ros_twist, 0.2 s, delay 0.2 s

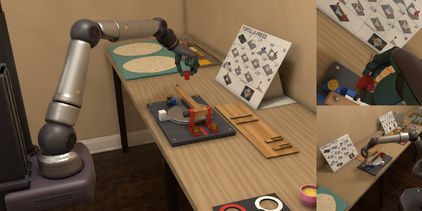R 605 374 157, 1 0 -100, 100 0 1, 24, tips 15 27 124, 23 66 125, 6 66 125, -10 43 56, -22 42 51. Base. Camera 127 -1145 682, 20 90 -39, 97 -25 -7

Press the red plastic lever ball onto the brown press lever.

twist: {linear: {x: -0.014, y: 0.010, z: -0.062}, angular: {x: 0.00, y: 0.00, z: 0.00}}
gripper: {position: 0.010}
thumb: {thumb_x: 0.000, thumb_y: 0.000, thumb_z: 0.000}
index: {index_x: 0.000, index_y: 0.000, index_z: 0.000}
middle: {middle_x: 0.000, middle_y: 0.000, middle_z: 0.000}
ring: {ring_x: 0.000, ring_y: 0.000, ring_z: 0.000}
little: {little_x: 0.000, little_y: 0.000, little_z: 0.000}
cmd_vel: {linear: {x: 0.000, y: 0.000}, angular: {z: 0.00}}
